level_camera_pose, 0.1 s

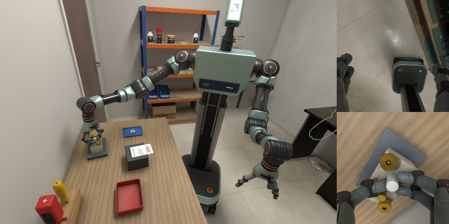R -390 646 712, 0 100 0, -54 0 -84, 9, tips 0 -14 130, 12 13 131, -12 11 130. L 418 639 436, 0 100 0, -96 0 28, 126, tips 0 75 145, 12 -74 147, -12 -74 147. Base. Camera 724, 3 52 86, 100 -5 0
R403661428500600500446500416009t500500500i500500500m500500500 L604660359500600500404500528126t500500500i500500500m500500500 B500500500

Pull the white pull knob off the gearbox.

R403662428500600500446500416010t500498499i500502500m500495500
